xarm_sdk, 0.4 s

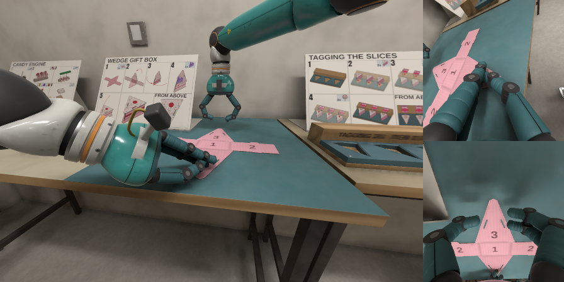R 666 -149 39, 1 0 -100, -36 -93 0, 42, tips 0 -30 129, 12 29 131, -12 29 131. L 407 -48 13, 23 -82 -53, -86 8 -50, 0, tips 0 -18 140, 12 -21 158, -12 -23 158. Base. Head -12 22. Camera 190 -19 158, 91 -19 -37, -21 -98 0
right.set_servo_cartesian([666.1, -149.1, 38.7, -179.8, -0.3, -21.0])
right.set_gripper_position(284)
right.move_thumb(0.0, -30.0, 129.5)
right.move_index(11.5, 29.2, 130.6)
right.move_middle(-11.5, 29.2, 130.6)
left.set_servo_cartesian([406.7, -48.3, 13.3, -136.4, -43.0, -128.6])
left.set_gripper_position(0)
left.move_thumb(0.0, -18.0, 139.7)
left.move_index(11.5, -21.0, 157.5)
left.move_middle(-11.5, -22.9, 157.7)
base.move(0.0, 0.0, 0.0)
head.move(-12.0, 21.9)

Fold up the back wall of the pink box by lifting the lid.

right.set_servo_cartesian([666.6, -149.3, 39.1, -179.7, -0.3, -21.0])
right.set_gripper_position(286)
right.move_thumb(0.0, -29.9, 129.2)
right.move_index(11.5, 29.2, 130.9)
right.move_middle(-11.5, 29.2, 130.9)
left.set_servo_cartesian([404.8, -51.1, 7.3, -137.9, -43.4, -127.6])
left.move_thumb(0.0, -34.0, 125.7)
left.move_index(11.5, -15.0, 156.5)
left.move_middle(-11.5, -3.8, 154.7)
head.move(-11.9, 21.9)
